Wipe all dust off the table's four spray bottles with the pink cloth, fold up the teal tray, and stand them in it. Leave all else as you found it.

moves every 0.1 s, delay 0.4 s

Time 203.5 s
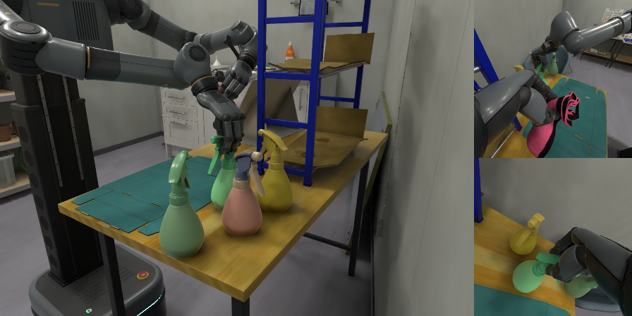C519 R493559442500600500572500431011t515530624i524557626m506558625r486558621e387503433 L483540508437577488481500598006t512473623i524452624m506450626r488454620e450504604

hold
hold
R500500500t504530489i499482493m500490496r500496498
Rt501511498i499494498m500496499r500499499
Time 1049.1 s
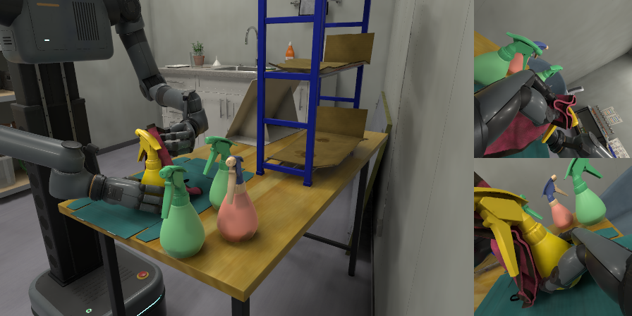C519 R448590446565534568573500431074t518502624i527590625m506595625r483593621e320533436 L447558450427498431432486572002t513471623i523453624m506452625r488455620e416542575

Lt507471489i499517492m500510495
Lt507468487i498519490m500511494r500501499
Lt508466486i498520490
hold
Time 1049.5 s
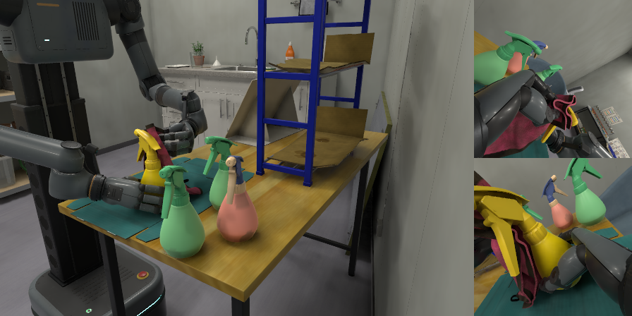C519 R448590446565534568573500431074t518502624i527590625m506595625r483593621e320533436 L447558450427498431432486572001t513470623i523453624m506452625r488455620e416542575

hold
hold
L496500501t508467485
L490499504
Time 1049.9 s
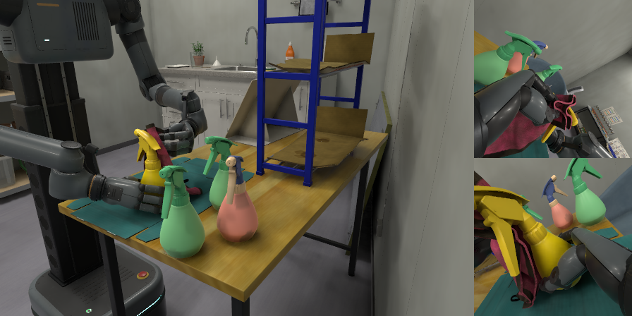C519 R448590446565534568573500431074t518502624i527590625m506595625r483593621e320533436 L447558450427498431432486572001t513470623i523453624m506452625r488456619e416542575

L493500502
Rt501538497i498478499 L502502496
L510502490
L512502488
L505500493
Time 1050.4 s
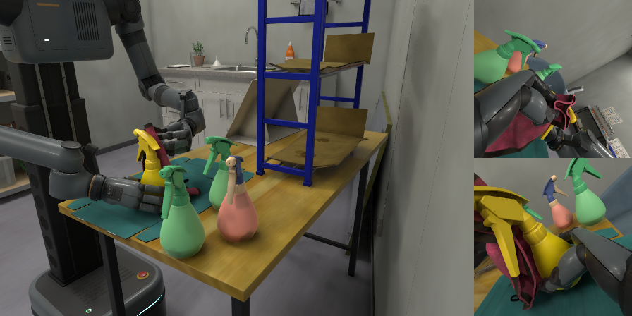C519 R448590446565534568573500431074t517502624i527589625m506595625r483593621e320533436 L445557451427498431432486572001t513470623i523453624m506452625r488456619e415542577

L495499502
L489498508
L487498509
L492500504
